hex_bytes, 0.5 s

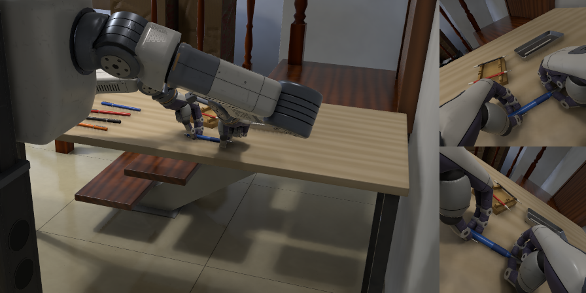R 41 606 1431, -7 98 17, 34 -14 93, 0, tips 18 37 106, 19 56 108, 6 45 63, -10 43 56, -22 41 51. L -50 588 1464, 28 95 -12, -45 2 -89, 6, tips 17 -36 124, 24 -57 125, 6 -56 123, -10 -43 56, -22 -42 51. Base. Camera 603, 1 39 92, 100 -4 0

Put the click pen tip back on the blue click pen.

81C8017E1800800800FFF800800800800800800800800800800800800800800800800800800800800800FFF800800800800800800800800800800800800800800800800800800
